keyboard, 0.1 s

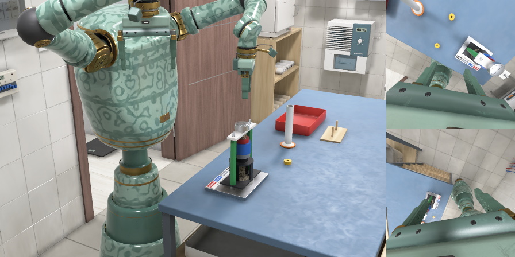R -115 282 1152, 0 100 0, -100 0 -3, 110. L 172 479 1544, 1 100 0, -21 0 -98, 66. Base. Camera 753, -1 37 93, 100 2 0

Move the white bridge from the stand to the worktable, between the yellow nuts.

L> a3 f2 s17 e2
